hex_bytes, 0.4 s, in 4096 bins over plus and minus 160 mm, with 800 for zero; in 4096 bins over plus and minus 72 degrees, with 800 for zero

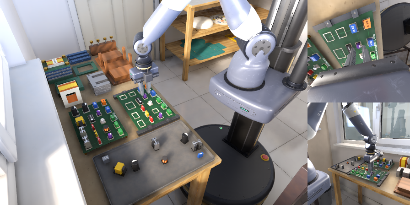R -49 597 755, -1 100 0, 88 1 48, 21. Base. Camera 655, -1 66 75, 100 2 0

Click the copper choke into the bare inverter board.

4046DE6D1800800800C0D800800800
